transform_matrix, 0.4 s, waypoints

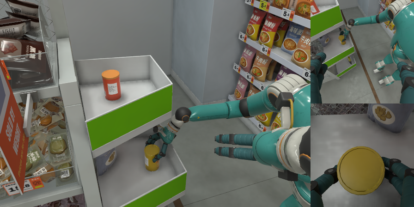R 448 -522 91, 64 1 -77, 3 -100 1, 66, tips 0 -44 145, 12 38 147, -12 40 147. L 403 29 614, -28 -68 -68, -92 40 -2, 126, tips 0 75 145, 12 -74 147, -12 -74 147. Camera 700 306 963, -26 -78 -57, -95 32 -1
right matrix: 0.770 0.030 0.638 0.448 0.027 -1.000 0.014 -0.522 0.638 0.007 -0.770 0.091; gripper: 0.066; thumb: 0.000 -0.044 0.145; index: 0.012 0.038 0.147; middle: -0.012 0.040 0.147
left matrix: -0.286 -0.918 -0.275 0.403 -0.618 0.396 -0.679 0.029 0.733 -0.025 -0.680 0.614; gripper: 0.126; thumb: 0.000 0.075 0.145; index: 0.012 -0.074 0.147; middle: -0.012 -0.074 0.147

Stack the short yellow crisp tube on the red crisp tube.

right matrix: 0.764 0.030 0.644 0.448 0.029 -1.000 0.012 -0.516 0.644 0.010 -0.765 0.099; gripper: 0.048; thumb: 0.000 -0.023 0.142; index: 0.012 0.023 0.145; middle: -0.012 0.023 0.144
